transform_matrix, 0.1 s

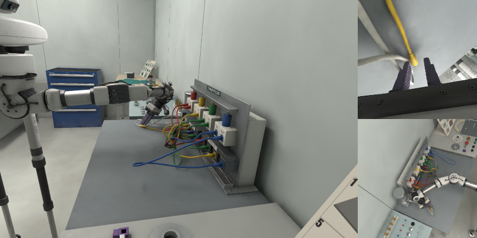R 608 402 833, -53 -20 -83, -20 -92 35, 28. Base. Camera 926 -680 1240, -10 94 -32, 99 13 5
matrix: 0.826 -0.197 -0.528 0.608 -0.345 -0.917 -0.199 0.402 -0.445 0.347 -0.826 0.833; gripper: 0.028
base: 0.000 0.000 0.000

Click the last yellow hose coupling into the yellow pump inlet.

matrix: 0.840 -0.214 -0.499 0.607 -0.269 -0.962 -0.041 0.400 -0.471 0.169 -0.866 0.824
